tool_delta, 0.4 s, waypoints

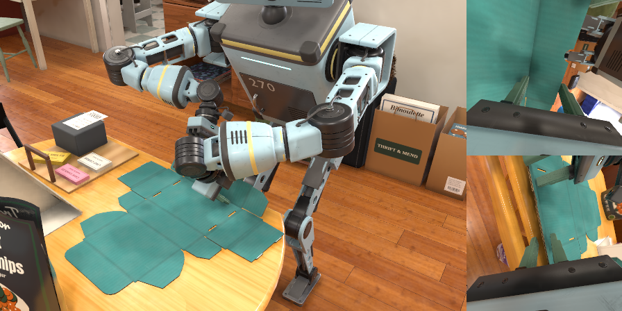R -95 648 1011, -13 70 -71, -49 -66 -56, 25. L -6 653 902, 43 76 49, 51 -65 57, 61. Base. Camera 690, 0 52 85, 100 0 0

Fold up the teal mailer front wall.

R500500528499500499495 L500495505500500500498 B500500500
